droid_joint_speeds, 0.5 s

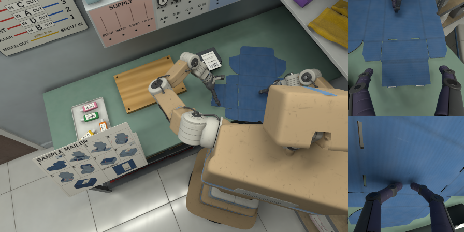R joints 63 4 -71 53 -63 -25 9, 486 -35 21, 20 29 -94, -42 89 19, 17, tips 0 -16 145, 0 18 147. L joints 48 43 -50 85 -73 -4 125, 413 212 57, 8 -55 -83, -99 -15 0, 126, tips 0 82 142, 0 -81 143. Torso joints 502. Base. Camera -218 246 1173, 35 14 -93, 27 -96 -4

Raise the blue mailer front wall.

[0.00, 0.00, 0.00, 0.00, 0.00, 0.00, 0.00, 0.77, 0.000, -0.008, 0.001, 0.000, 0.000, 0.000, -0.07, -0.11, -0.01, 0.28, 0.12, -0.30, 0.17, 0.05, 0.000, -0.027, 0.009, 0.000, 0.024, 0.008, 0.000, 0.000, 0.000, 0.000]
